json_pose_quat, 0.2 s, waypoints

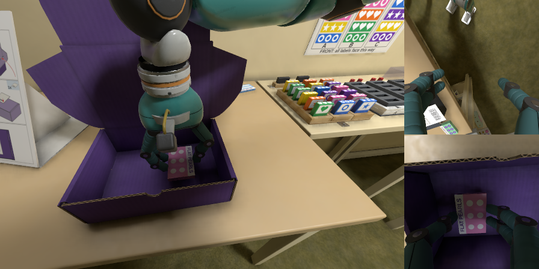R 335 -147 808, 0 -2 -100, 56 83 -1, 46, tips 0 -32 146, 12 31 147, -12 31 147. L 328 327 926, -2 1 -100, -50 86 2, 90, tips 0 54 146, 12 -53 146, -12 -54 146. Base. Head -42 42. Camera 170 -56 1036, 55 -50 -67, -67 -74 0
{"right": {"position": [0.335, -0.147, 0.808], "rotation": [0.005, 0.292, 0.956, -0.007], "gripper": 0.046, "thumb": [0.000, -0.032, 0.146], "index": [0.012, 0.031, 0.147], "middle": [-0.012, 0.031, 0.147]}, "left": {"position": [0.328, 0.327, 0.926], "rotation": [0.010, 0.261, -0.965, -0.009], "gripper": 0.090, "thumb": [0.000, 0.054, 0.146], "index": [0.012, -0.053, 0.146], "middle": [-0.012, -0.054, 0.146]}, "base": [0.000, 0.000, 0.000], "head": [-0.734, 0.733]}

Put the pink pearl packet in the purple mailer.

{"right": {"position": [0.333, -0.148, 0.778], "rotation": [0.012, 0.292, 0.956, -0.006], "gripper": 0.032, "thumb": [0.000, -0.025, 0.145], "index": [0.012, 0.026, 0.146], "middle": [-0.012, 0.026, 0.146]}, "left": {"position": [0.327, 0.327, 0.926], "gripper": 0.091, "thumb": [0.000, 0.055, 0.146]}, "head": [-0.732, 0.733]}
